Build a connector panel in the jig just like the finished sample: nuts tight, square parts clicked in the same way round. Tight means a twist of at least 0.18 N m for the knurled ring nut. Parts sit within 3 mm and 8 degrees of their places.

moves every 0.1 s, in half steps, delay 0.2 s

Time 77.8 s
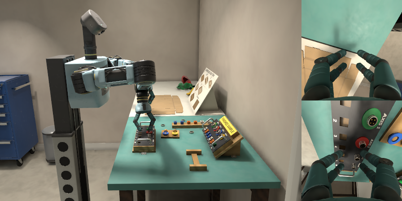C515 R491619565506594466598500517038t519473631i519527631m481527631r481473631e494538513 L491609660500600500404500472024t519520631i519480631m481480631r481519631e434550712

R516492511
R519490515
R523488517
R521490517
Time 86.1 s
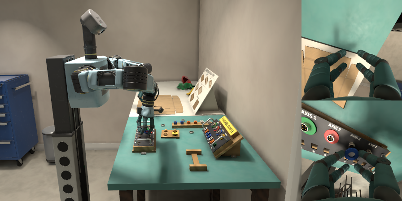C515 R491620558484598492542500409028t518478631i519522631m481513629r481486629e486540491 L491609660500600500404500472024t519520631i519480631m481480631r481519631e434549712

R500518500
R498518498
R498516498
R498510498
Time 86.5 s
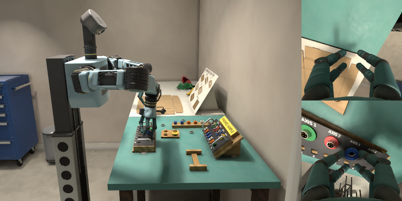C515 R493622558484598492542500409028t518478631i519522631m481513629r481486629e487541492 L491609660500600500404500472024t519520631i519480631m481480631r481519631e434549712

hold
hold
hold
Rt500504499i500493498
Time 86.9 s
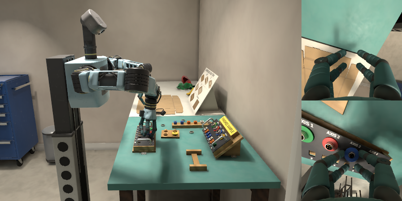C515 R493624558484598492542500409028t518478631i519522631m481513629r481486629e487542493 L491609660500600500404500472024t519520631i519480631m481480631r481519631e434549712

Rt500501500i500497499
Rt500499500i500501500m500501500r500499500
Rt500497500i500503500m500503500r500497500
Rt500496500i500505500m500505500r500495500
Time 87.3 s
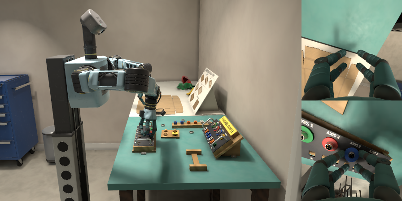C515 R493624558484598492542500409029t518477631i519522631m481513629r481486629e487542493 L491609660500600500404500472024t519520631i519480631m481480631r481519631e434549712

Ri500504500
Rt500499500i500502500m500508501r500492501
Rm500508502r500492502
Rm500507502r500493502
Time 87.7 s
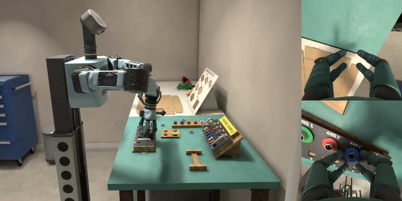C515 R493624558484598492542500409037t518473631i519526631m481517629r481483629e487542493 L491609660500600500404500472024t519520631i519480631m481480631r481519631e434549712

R500494498m500505501r500495501
R504486500500494498500t500498500i500502500m500505501r500495501
R514474503500482500500
R526468507500466500500m500503500
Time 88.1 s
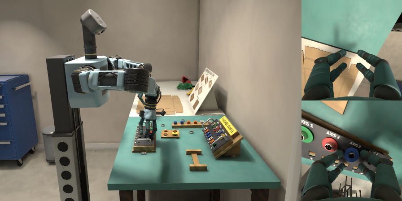C515 R493624558484598492542500409037t518473631i519527631m481525631r481475631e487542493 L491609660500600500404500472024t519520631i519480631m481480631r481519631e434549712

R543468514500446500500
R561472519500428500500r500499500e518484541
R575480523500414500500e522490551
R581488525500406500500e522492555
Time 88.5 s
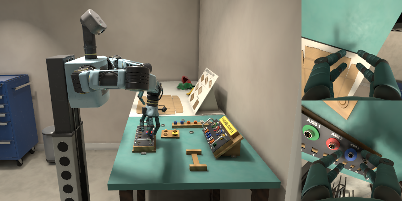C515 R497619559486598490556500417041t518472631i519529631m481528631r481472631e488541494 L491609660500600500404500472024t519520631i519480631m481480631r481519631e434549712

R585496528500402498500
R587500530502402498500
R589508530502400498500
R587516532500402498500
